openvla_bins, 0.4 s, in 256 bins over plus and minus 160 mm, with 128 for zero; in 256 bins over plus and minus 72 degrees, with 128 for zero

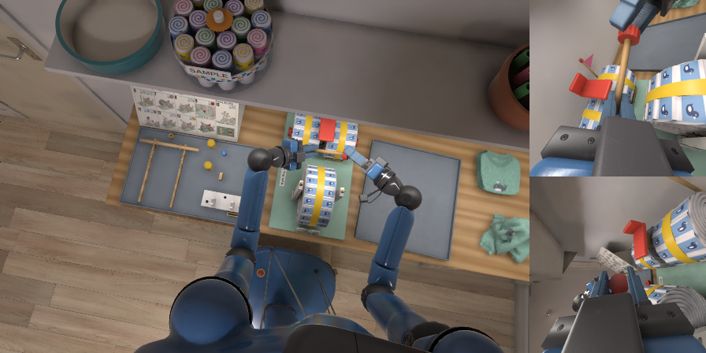R 276 -78 1059, -66 -63 41, 43 14 89, 34. L 165 -90 1112, 80 -19 56, -1 94 33, 11. Base. Camera 1312, 0 -22 -98

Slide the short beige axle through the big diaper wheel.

127 128 128 128 128 128 64 128 128 128 128 128 128 78 128 128 128
